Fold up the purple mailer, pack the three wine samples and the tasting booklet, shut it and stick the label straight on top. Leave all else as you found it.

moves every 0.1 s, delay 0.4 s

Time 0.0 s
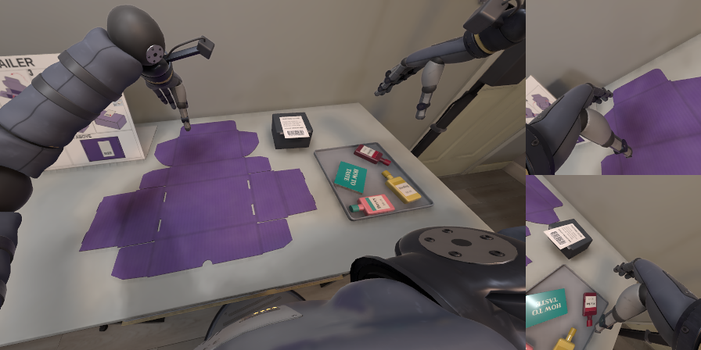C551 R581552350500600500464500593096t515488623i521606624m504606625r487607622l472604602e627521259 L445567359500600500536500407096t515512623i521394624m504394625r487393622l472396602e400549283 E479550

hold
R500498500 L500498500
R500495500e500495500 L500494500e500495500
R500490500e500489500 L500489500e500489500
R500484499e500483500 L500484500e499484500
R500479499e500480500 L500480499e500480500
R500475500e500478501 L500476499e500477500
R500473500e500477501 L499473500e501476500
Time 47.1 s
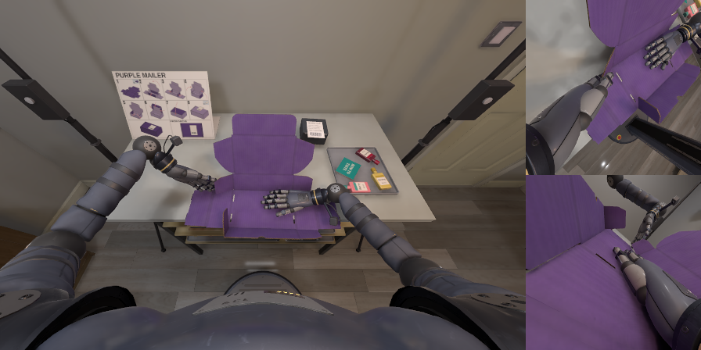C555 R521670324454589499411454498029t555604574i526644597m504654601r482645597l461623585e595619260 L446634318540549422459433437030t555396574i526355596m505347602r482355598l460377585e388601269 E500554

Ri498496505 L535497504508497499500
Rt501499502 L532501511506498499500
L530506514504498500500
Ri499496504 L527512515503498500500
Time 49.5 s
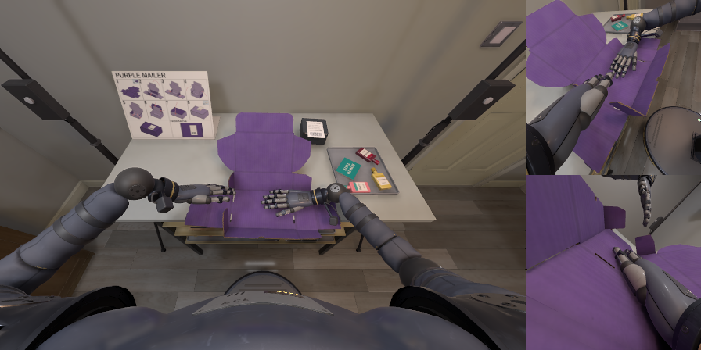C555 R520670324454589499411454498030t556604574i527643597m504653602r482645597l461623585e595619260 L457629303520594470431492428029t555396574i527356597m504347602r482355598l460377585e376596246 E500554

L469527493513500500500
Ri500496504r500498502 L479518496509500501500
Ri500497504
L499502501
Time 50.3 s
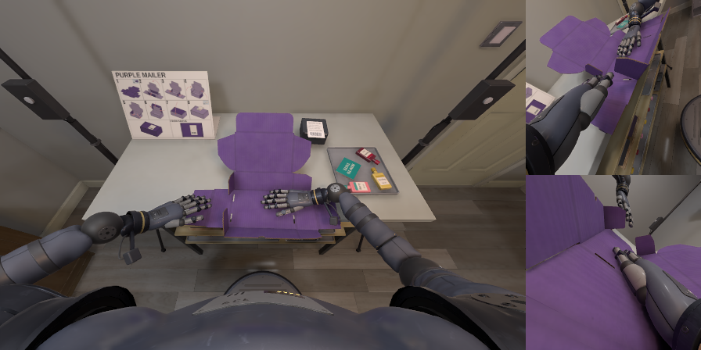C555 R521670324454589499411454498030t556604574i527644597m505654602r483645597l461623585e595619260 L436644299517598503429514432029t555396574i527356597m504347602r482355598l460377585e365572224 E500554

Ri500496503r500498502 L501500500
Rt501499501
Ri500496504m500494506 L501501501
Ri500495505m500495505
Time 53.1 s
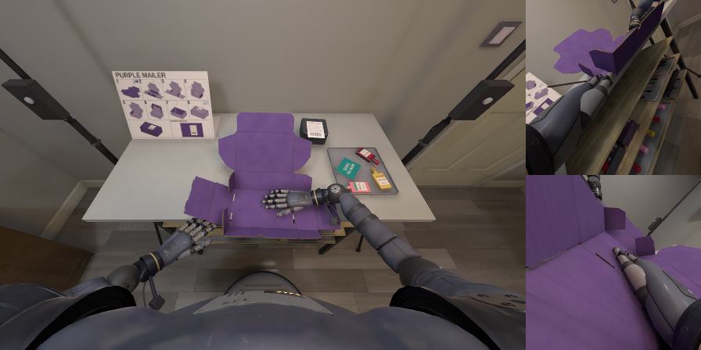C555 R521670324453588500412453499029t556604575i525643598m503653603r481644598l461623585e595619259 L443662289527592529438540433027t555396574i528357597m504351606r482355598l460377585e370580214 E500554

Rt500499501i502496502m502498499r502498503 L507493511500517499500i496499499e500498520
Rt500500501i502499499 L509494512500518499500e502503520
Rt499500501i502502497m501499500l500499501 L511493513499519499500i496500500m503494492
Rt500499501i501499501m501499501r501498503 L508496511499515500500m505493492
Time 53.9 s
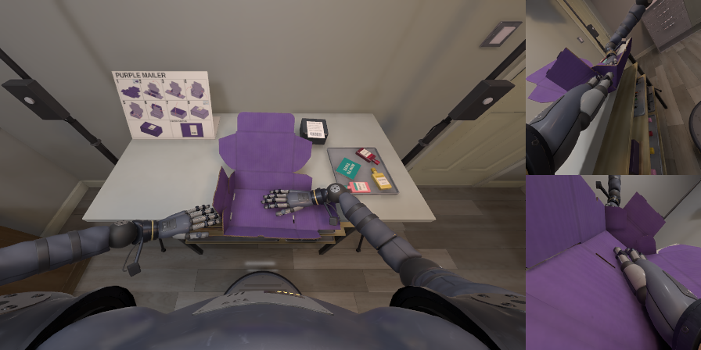C555 R521670324455589499411455499029t554605574i528644594m505653599r482646597l461623585e595619260 L444656298539591514414541470029t555396574i525356596m503348604r482355598l460377585e364569244 E500554

Rm500498503r502494506l499499501 L480513484501481497500i501500500m501500499
Ri499498503m500498503l500500501 L482510477501485498500i500499499m501501501
Rm500498504r501497503 L485503466501491499500m500501501
Rt500499502i499498503r501497503 L489498462501496500500m499504506
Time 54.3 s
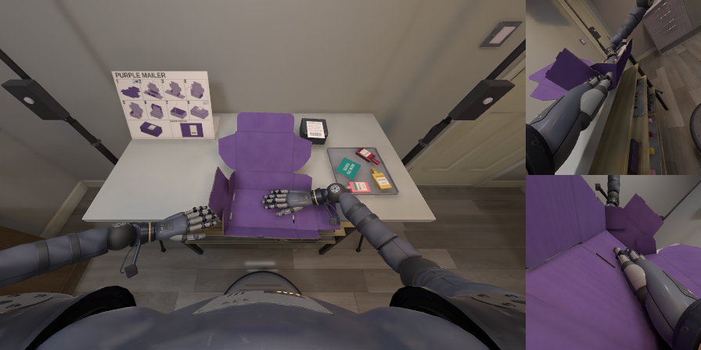C555 R521670324455589499411455499029t555605574i527644595m505654600r482646597l460623585e595619260 L441658296541590517417544465033t555396574i526356597m505341595r482355598l460377585e364570243 E500554

Rm499497504 L493496466i500500499m498505506
Rl500499501 L496497478
Rt501498502 L499499491m499502502
Rt502498502 L500500499500500500500i500499498
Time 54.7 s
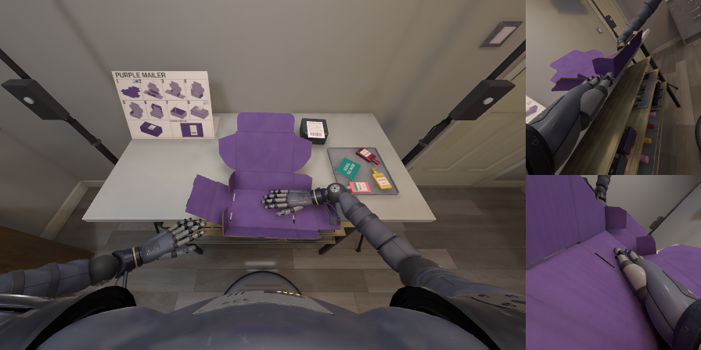C555 R521670324454589499411454499030t554604574i527644596m505654601r483645597l460623585e595619260 L433660284540588526427547451033t555396574i527355596m506342596r482355598l460377585e363565236 E500554

Rt501498502i499498503r501497504l501500500 Li500499498
Rt500499502m499497504l500500499 Li500499498
Rt500499502i500498503 Lt504502502i500501501m500501501
Ri500495505 Lt520521513i498510509m500508507r501502503l501500501
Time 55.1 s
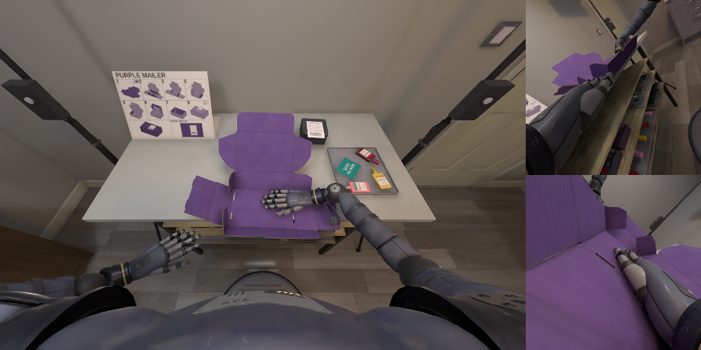C555 R520670324454589499411454499029t553604574i527644596m505654601r483645597l460623585e595619260 L432659276539588526427547451029t555396574i526358599m504347602r482355598l460377585e362560235 E500554

Rt502498502i500495506m499498502 Lt520550532i497519516m500522517r502512511l503504505
Ri500495505l500500501 Lt497577544i496527518m500537520r503519516l507511512
Ri500497503 Lt453590538i497518511m500532514r504531519l508512513
Ri500498502m499497503r500497503 Lt443570519i498516507m500524507r503519511l508512510
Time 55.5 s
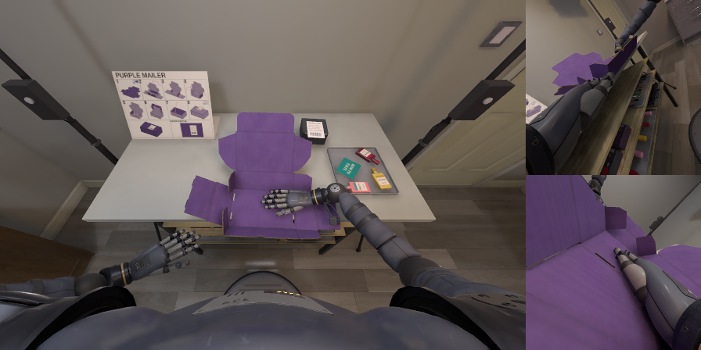C555 R520670324454589499411454499030t553605574i526644596m504654601r482645597l460623585e595619260 L432659276539588526427547451029t558398575i526361602m504347602r482355598l460377585e362560235 E500554

Rm500497504 Lt461538504m500512503r502515507l505506505
Lt483517497i500505502r501509503l503506504
Ri501498501r501497503 Lt494507498
Ri501498501m499495505 Lt494504499
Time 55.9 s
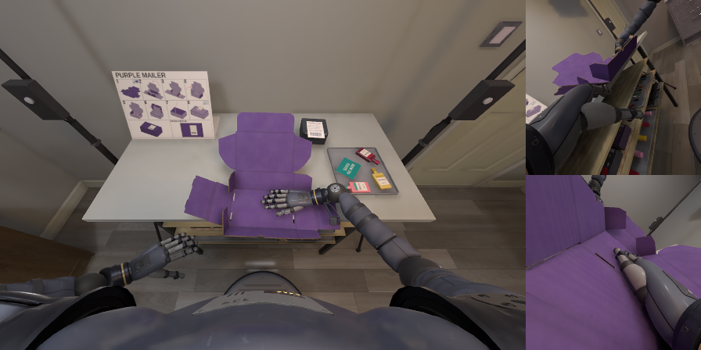C555 R520670324454589499411454499029t554604575i526643597m504654602r482645598l460623585e595619260 L432659276539588526427547451084t548485625i522387621m504385624r486381617l467387596e362560235 E500554

Ri501498501m499494506
Ri501498500m499495505 Lt497500500
R502508497t501499501m499498502 L507494504499501501500
R503495497500500496500i500496502m499497502 L521479510498506504500
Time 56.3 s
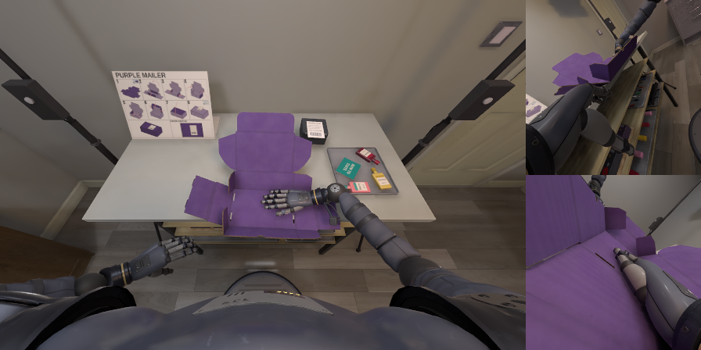C555 R520670324454589499411454499029t554604575i526643597m504654602r482645598l460623585e595619260 L432659276539588526427547451096t519512623i521394624m505394626r488393622l471396602e362560235 E500554

R504484497500501496500i500498500 L530469514497509507500
R507482497500502495500t502500500i500499501m500498502 L527472512497508506500
R510485496500502493500t501501499m501502498r500502498 L521478508498507504500
R509487496500502493500i500501501r499503497 L518481507498506503500
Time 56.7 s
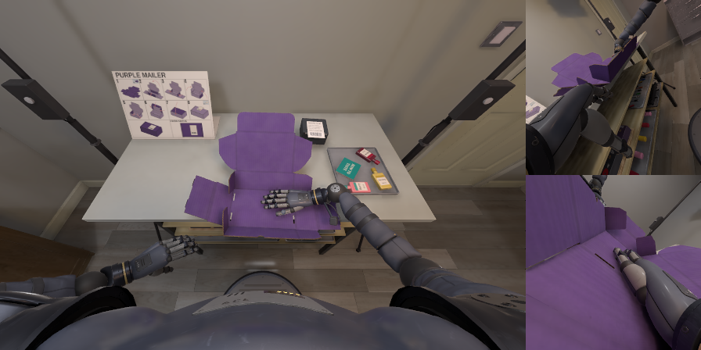C555 R521669324455589499411455499029t554604575i527643596m504653602r482644598l460623585e595619259 L434657277539589525425546452096t515512623i521394624m505394626r488393622l472396602e362559235 E500554

R509488497500503494500t501500499m501502498 L516483507498506503500
R508492498499503495500t500500499 L514486507499505502500
R508494498499502495500i500501499 L511490505499503501500
R506495498500501496500t499500500 L509491504499503501500
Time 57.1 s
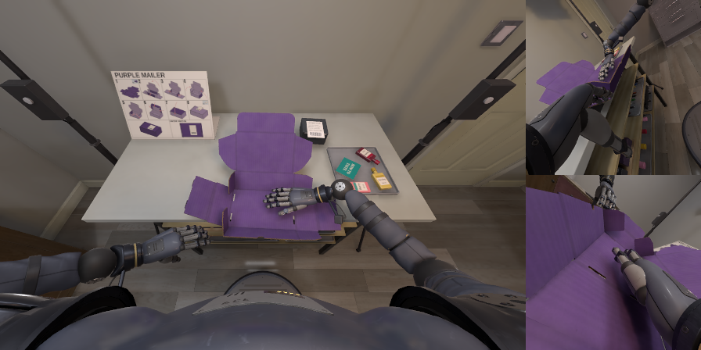C555 R524663322462593500407462501028t556604575i527641598m504651604r483643599l460623585e600616258 L444646281533593517416537460096t515512623i521394624m505394626r488393622l472396602e361553237 E500554

R506495498500502496500 L508492504498503501500
R506495498499502496500 L509492504498503501500
R506495498499502496500 L509492504498503501500
R506496498500501496500 L508492504498503501500
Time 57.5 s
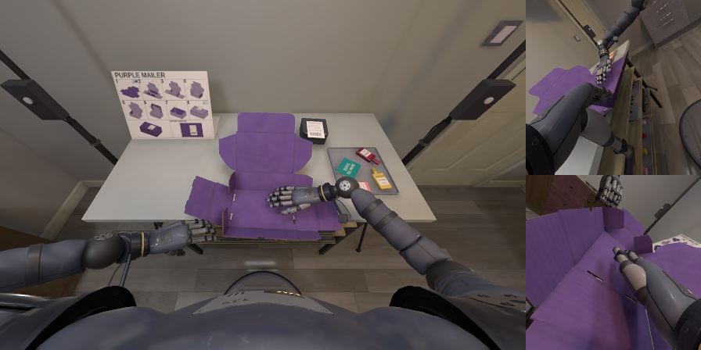C555 R528659321469595500405470504029t556604574i527642598m505653602r482645597l460623585e605613256 L450640283531594513413534465096t515512623i521394624m505394626r488393622l472396602e361554238 E500554

R506496498500501496500 L508492503498503501500
R507494498499502495500 L511490504498504501500
R514488495498504490500 L521481511497508503500
R520481493498506485500 L531474519495512505500
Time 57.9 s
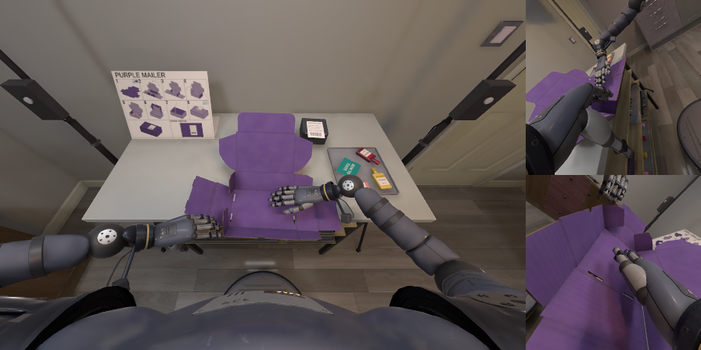C555 R531657320475597501403475507029t555604574i527643597m505653602r482645597l460623585e608611256 L453637285530595510411532468096t515512623i521394624m505394626r488393622l472396602e361556238 E500554

R523479492498508484500 L536476527496513507500
R521480492497509486500 L537484533497512508500
R519484492494510489500 L537492538498510509500
R518488492492512493500 L538498540499510510500
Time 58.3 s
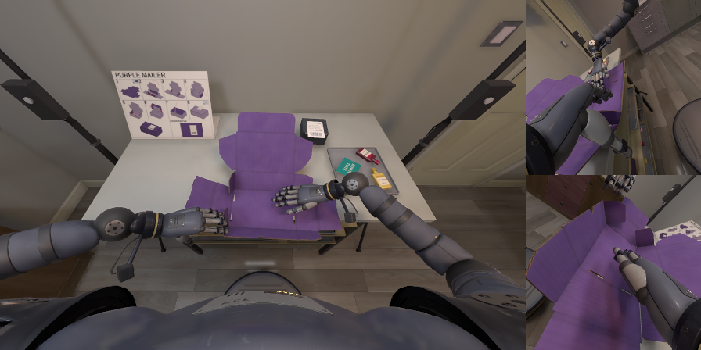C555 R536653319487599500402487512029t555604574i527643597m505653602r482645597l460623585e612607256 L460630289528596503407528476096t515512623i521394624m505394626r488393622l472396602e362563240 E500554

R516492491491514497500 L538502541500509510500
R515495490490516500500 L536506539501508509500
R514496490489516501500 L529517530501507507500
R513495491489516501500 L521530521501505505500
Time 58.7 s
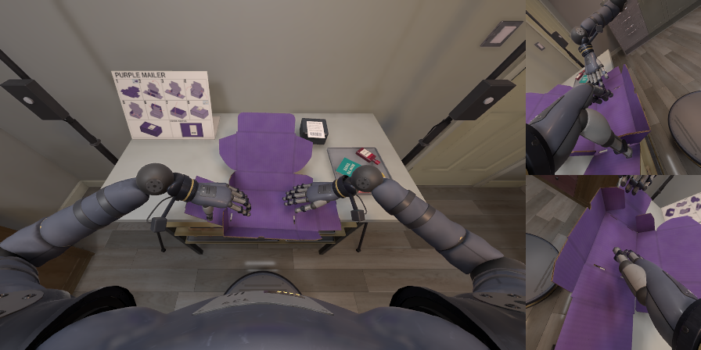C555 R545645315506600494404507526029t555604574i527643597m505653602r482645597l460623585e619600256 L476624303516599495402515491096t515512623i521394624m505394626r488393622l472396602e376591260 E500554

R511494492489516501500 L512543512
R510494493489516500500 L506550506
R510494493490516500500 L502544502
R510493494490517501500 L501532501
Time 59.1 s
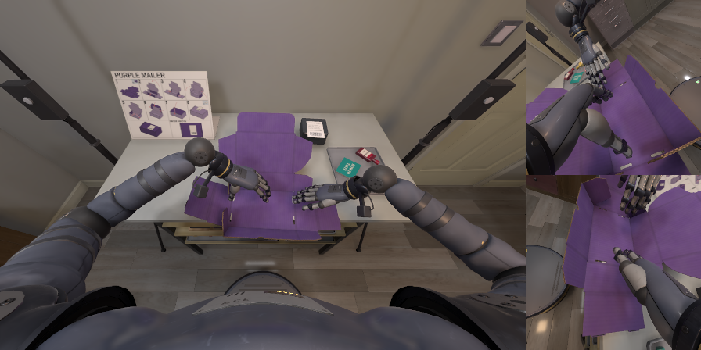C555 R551643310503597478412513546029t555604574i527643597m505653602r482645597l460623585e623595252 L489630318503600494400503503096t515512623i521394624m505394626r488393622l472396602e396599282 E500554

R511493495489517501500 L501524500
R510493497489516501500 L500519500
R509493498490516501500 L499513499m499500500
R509493500489516501500 L498512499
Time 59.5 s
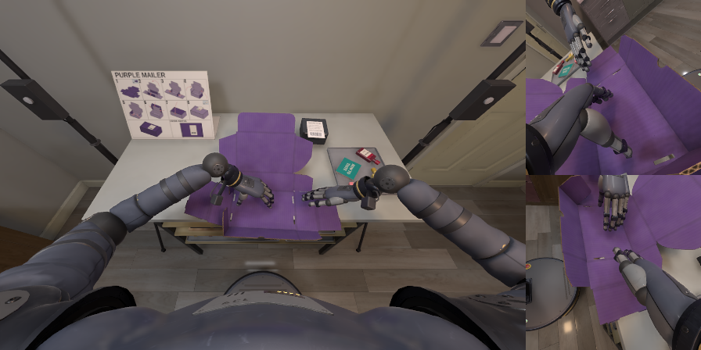C555 R556640307495593463426521563029t555604574i527643597m505653602r482645597l460623585e627591249 L492649321502600494400502504096t515512623i521394624m505394626r488393622l472396602e403605282 E500554

R509493503489516501500
R508493508488515501500 Lm499500501
R506494520486512501500
R504496534484510501500 Lt501498501
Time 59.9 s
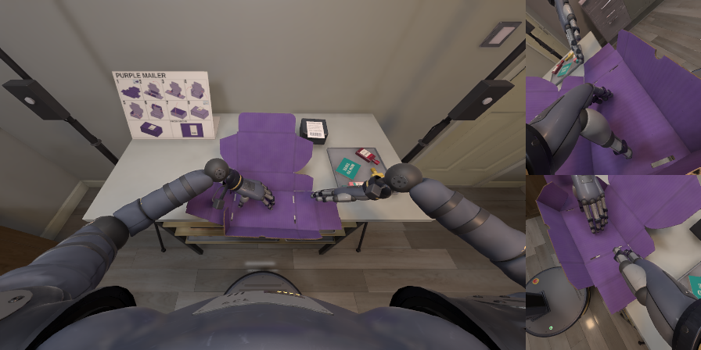C555 R560636306483586452443531576029t555604574i527643597m505653602r482645597l460623585e630586248 L493652322504600496400504504096t515513623i521394624m504394625r488393622l472396602e404607281 E500554

R503498545483508502500 Lm499500502
R502499550482507502500 Lt501497501
R500498550482506503500
R496499546483505503500
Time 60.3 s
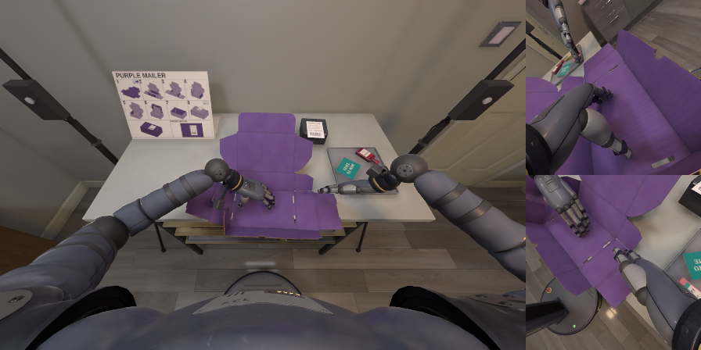C555 R562633311471575441458545579029t555604574i527643597m505653602r482645597l460623585e629586250 L492652322504600496400504504096t514514622i521394624m504394624r488393622l472396602e404607281 E500554

R485505532486503504500 Lt501497501
R475509516489501505500 Lt501496501
R481507506494500504500
hold
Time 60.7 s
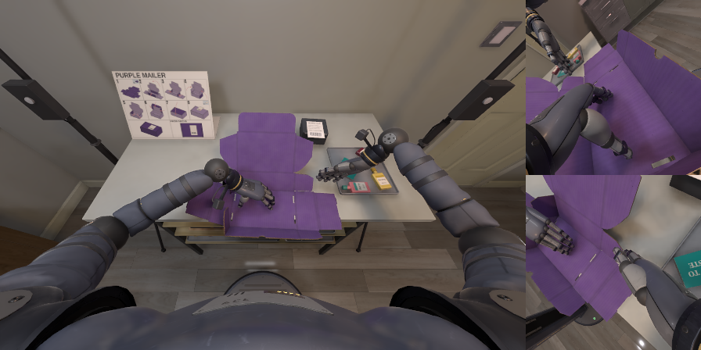C555 R562631330461556427464564568029t555604574i527643597m505653602r482645597l460623585e617595271 L493652322504600496400504504096t515513623i521394624m504394625r488393622l472396602e404607281 E500554

Lm498500502
R501502501 Lt501496502
Lt501495502
hold
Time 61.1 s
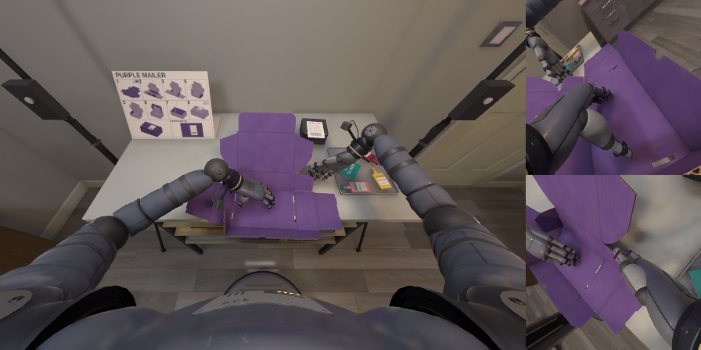C555 R555633336457543420460570559029t555604574i527643597m505653602r482645597l460623585e606597283 L493652322504600496400504504096t515513622i521394624m505393625r488393622l472396602e404607281 E500554

R501501503
R501502504 Lm498500501
hold
hold
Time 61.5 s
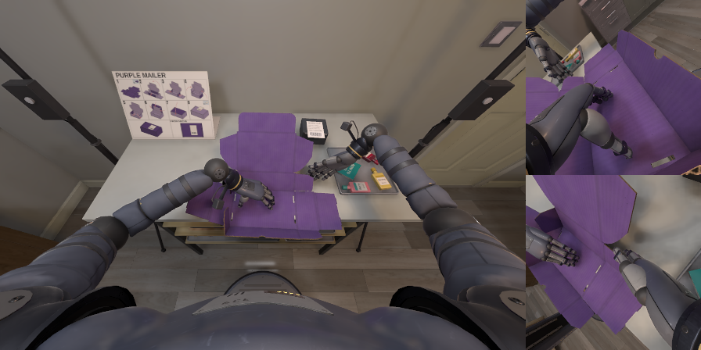C555 R555633336457544421461570560029t555604574i527643597m505653602r482645597l460623585e606598283 L493652322504600496400504504096t515513623i521394624m504394626r488393622l472396602e404607281 E500554

Lt501495501
hold
R501501496 Lm498500500
R502502482
R503502469
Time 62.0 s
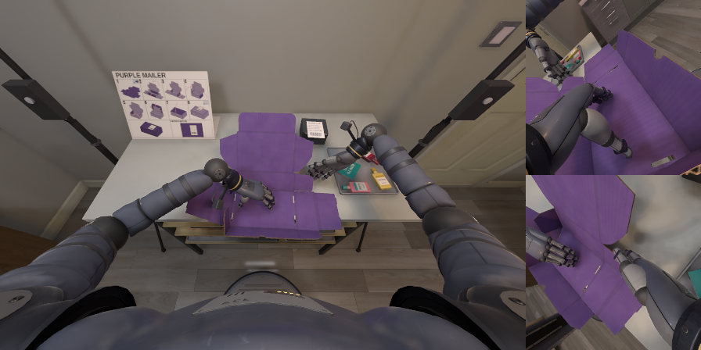C555 R555633336457544421461570560029t555604574i527643597m505653602r482645597l460623585e605598283 L492652322504600496400504504096t515512623i521394624m504393626r488393622l472396602e404607281 E500554

R503502463501501500500
R499503463503501500500
R491504464506502499500 Lt501493502
R482504466509503499500 Lm498500502
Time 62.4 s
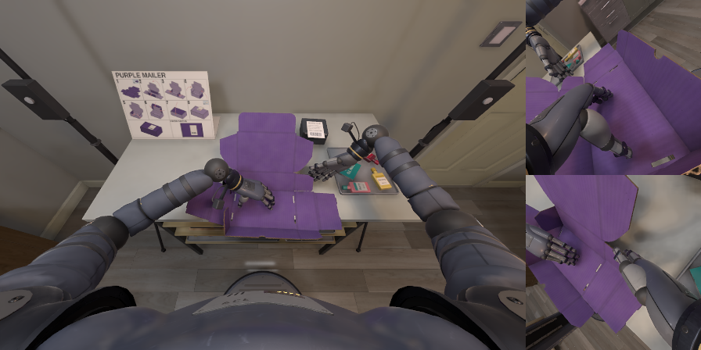C555 R555633332457544421461570560029t555604574i527643597m505653602r482645597l460623585e608598280 L493652322504600496400504504096t515513622i521394624m504393625r488393622l472396602e404607280 E500554

R473503471511504499500i500499502
R467501480512504500500 Lt501495501m497501502
R464499490511503500500
R465498500509502500500
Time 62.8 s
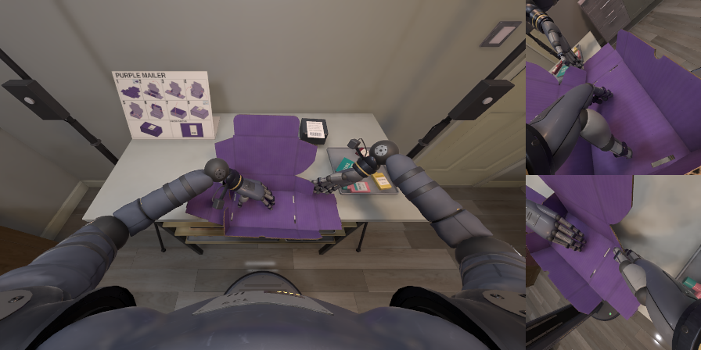C555 R554634317456549425463567565030t555604574i527644596m505653602r482645597l460623585e617598264 L492652322503600496400504504096t515513622i521394624m504393625r488393622l472396602e404607281 E500554

R467498510507502500500i501500500
R471501515505502500500
R476506515504501500500 Lm498502502
R481511513503501500500i502500500
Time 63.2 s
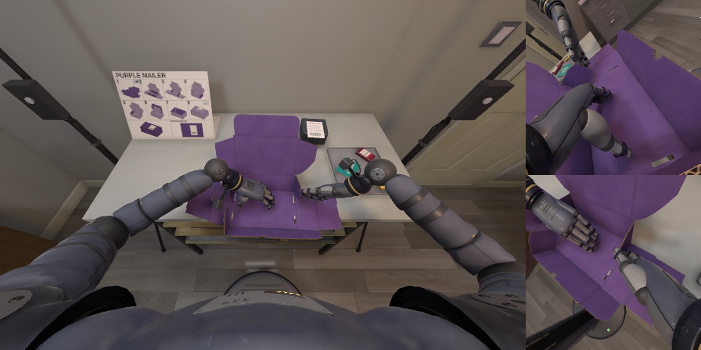C555 R541635307453561437468555577030t555604574i526644597m505653602r482645597l460623585e620599255 L492652322504600496400504504096t515513622i521394624m504393625r488393622l472396602e404607281 E500554

R484513512502501501500i500499500 Lm499502501
R487512511501501500500 Lm499503501
R493507507501501500500
R500501496499500500500i500501499
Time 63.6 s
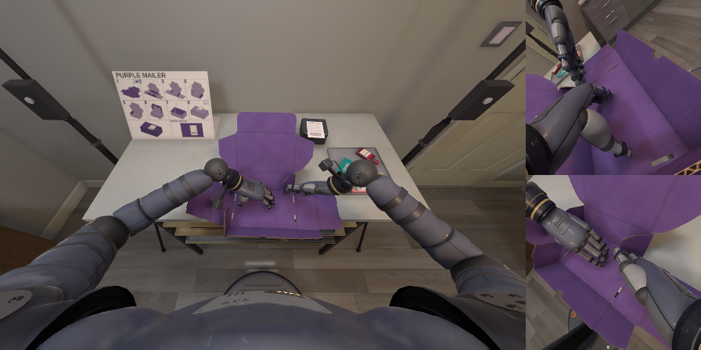C555 R528636312451567444470548583030t555604574i527644597m504653602r482645597l460623585e613605260 L492652322504600496400504504096t515512623i521394624m503392625r488393622l472396602e404607281 E500554

R506492475495497499500m500501499
R512485461492495498500 Lm499504502
R518484458492494498500 Lt501496501
R527488463493495498500
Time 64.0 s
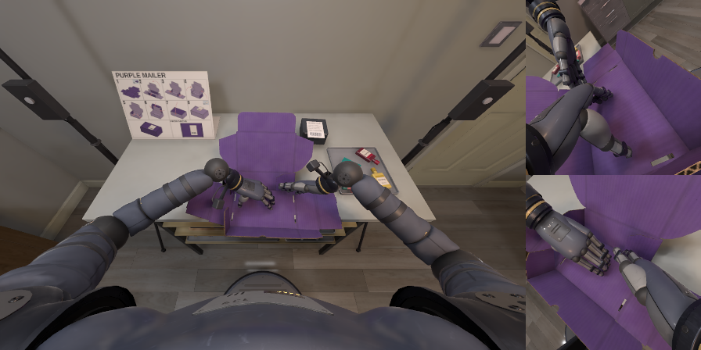C555 R522640315451568446471546584029t555604574i527643597m504652603r482645597l460623585e608609262 L492652322503600496400504504096t515512623i521394624m504392625r488393622l472396602e404607281 E500554

R539492473495497498500
R549496481496498498500 Lm500505502
R553497484497499498500
R550498482498499498500
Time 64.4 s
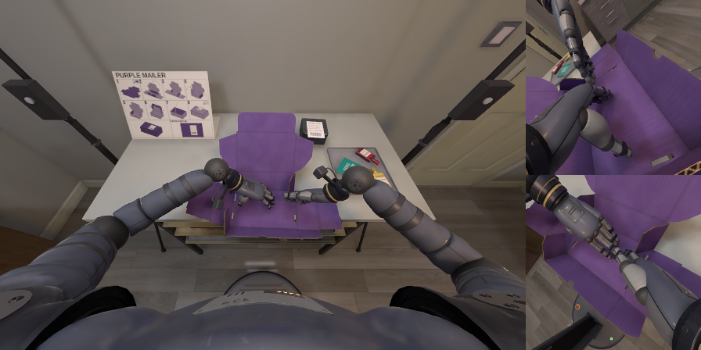C555 R527634301455565438468553578030t555604574i527644596m505653602r482645597l460623585e615604257 L492652322503600496400504504096t515512623i521394624m504392625r488393622l472396602e404607281 E500554

R542500475
R531502468
R517504461499499500500e512402511 Lm499505501
R506506457499499501500e501415521
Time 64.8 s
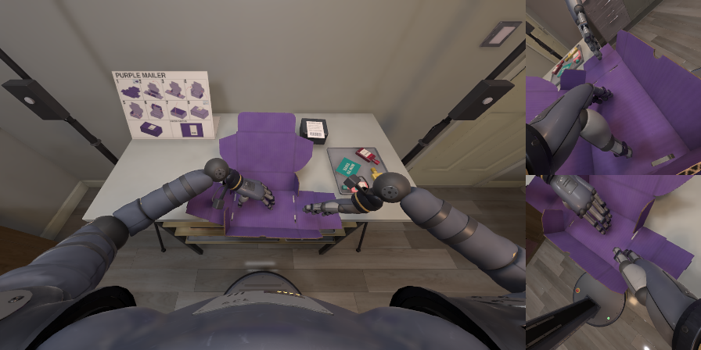C555 R546632290459562433467558575030t555604574i527644596m505653602r482645597l460623585e629587245 L492652322504600496400504504096t515512623i521394624m504393625r488393622l472396602e404607281 E500554

R500507462499500502500e496449515
R494508470498500503500e498484506
R485510485498499504500
R480510500498499505500
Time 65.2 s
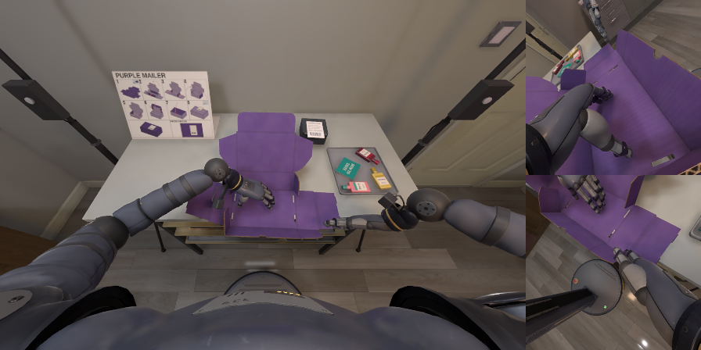C555 R560632276461562432467559574030t555604574i527644596m504653602r482645597l460623585e638552242 L492652322504600497400504504096t515513622i521394624m504393625r488393622l472396602e404607281 E500554

R486507505 Lm500506502
R495503504499500501500
hold
R500500502 Lm499506503
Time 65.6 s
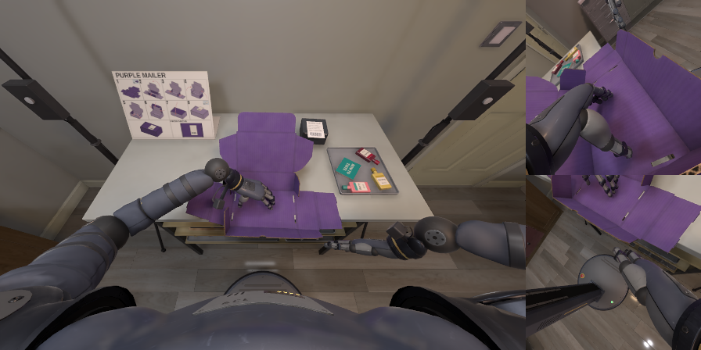C555 R557635263459559431464559572030t555604574i527644596m504653602r482645597l460623585e638542245 L493652322503600496400503504096t515512622i521394624m504393625r488393622l472396602e404607281 E500554

hold
hold
R500500501
R500499501
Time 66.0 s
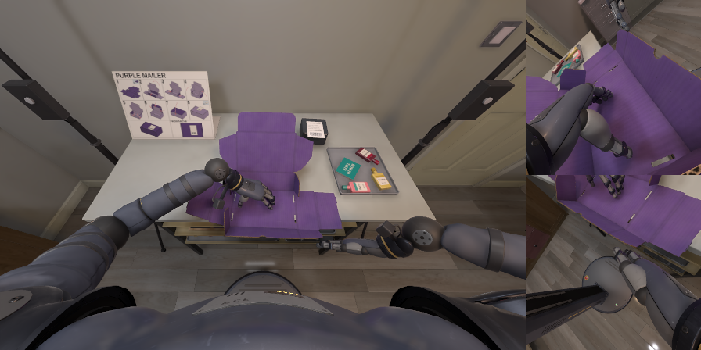C555 R553637264457557430462559571030t555604574i527644596m504653602r482645597l460623585e639553241 L492652322503600496400503504096t515513622i521394624m504393625r488393622l472396602e404607281 E500554

hold
Lm500506502
hold
hold
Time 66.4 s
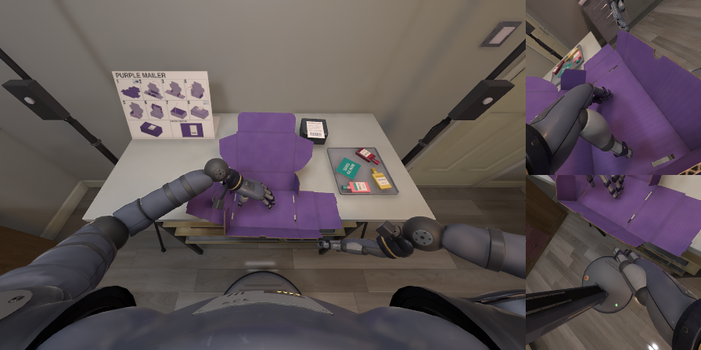C555 R553637264457557430462559571030t555604574i527644596m504653602r482645597l460623585e639552241 L493652322504600497400504504096t515513622i521394624m504393626r488393622l472396602e404607281 E500554

Lt500495501
hold
Lm499507501
R501501504
R502501517
R504501531500499500500
R504501538
R502501539
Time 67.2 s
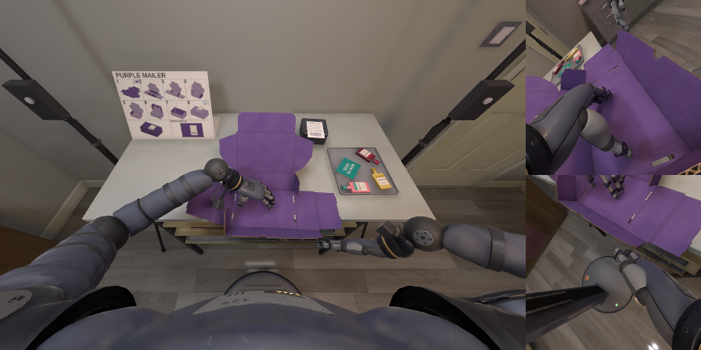C555 R553637264457557430462559571030t555604574i527644596m504653602r482645597l460623585e639552241 L492652322504600496400504504096t515512623i521394624m504393625r488393622l472396602e404607281 E500554

R496500538
R489499535
R481497530 Lm500508503
R474494522
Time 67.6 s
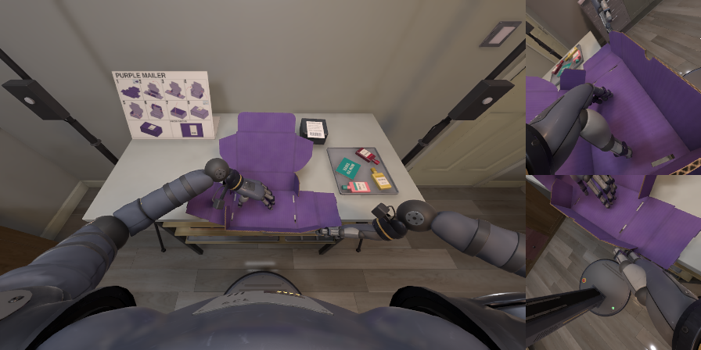C555 R554637276458557430461559571030t555604574i527643597m504653602r482645597l460623585e637566238 L492652322503600497400503504096t515512623i521394624m504393625r488393622l472396602e404607281 E500554

R469492512
R468491502
R469492492
R471494486i502501499
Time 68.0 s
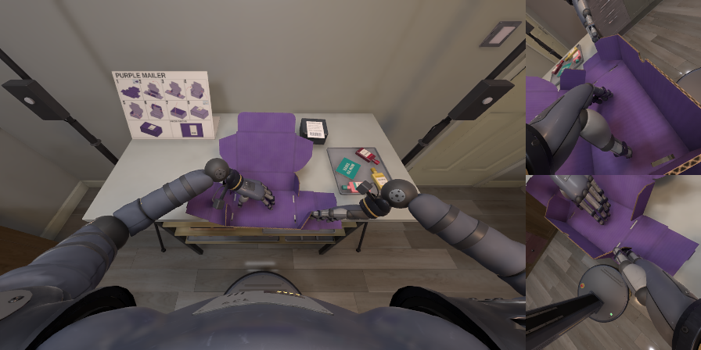C555 R548636289458557429461559571029t555604574i526643598m504653602r482645597l460623585e630586243 L492652322503600497400504504096t515512623i521394624m504393625r488393622l472396602e404607281 E500554

R474500485
R478506487
R481510488
R484512490i501499501 Lm499509502
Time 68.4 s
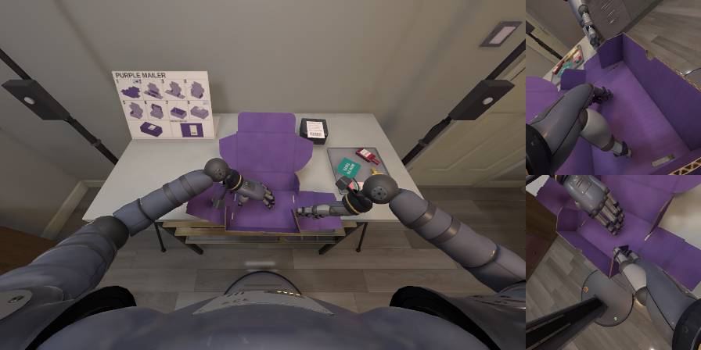C555 R535632288458557430461559571030t555604574i526644596m504653602r482645597l460623585e624595249 L492652322504600496400504504096t515512623i521394624m504393625r488393622l472396602e404607281 E500554

R490508494i500499501
R497503502i499499501m501499501
R503498521504500500500i499500500
R507495538509499500500 Lm500509502
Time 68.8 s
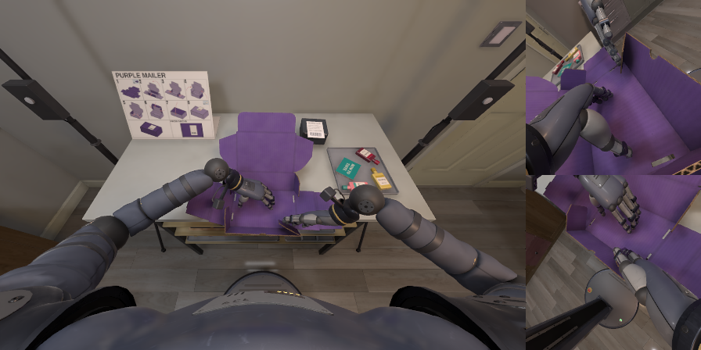C555 R526634282458557430461559571030t555604574i528644596m504654601r482645597l460623585e620600249 L492652322504600497400504504096t515512623i521394624m504393625r488393622l472396602e404607281 E500554

R510493542512498500500
R510492536513497500500
R511493522514494499500
R513494509515491499500 Lt499496501
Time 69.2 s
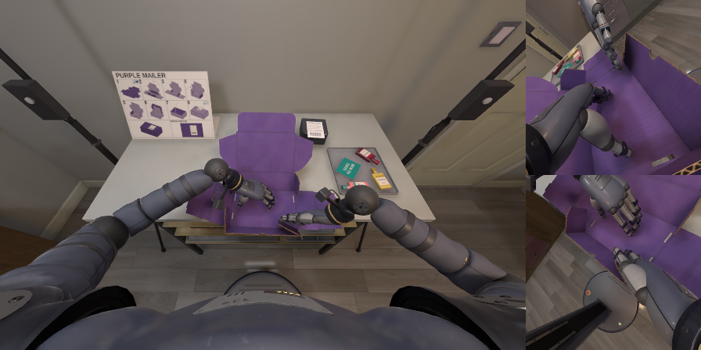C555 R525635286458560432461555574030t555604574i527643597m505653602r482645597l460623585e619602250 L492652322504600497400504504096t515512623i521394624m504393625r488393622l472396602e404607281 E500554

R513494503516489498500
R513494502516489498500
R513493504516489498500
R513493505515489499500 Lt499495501
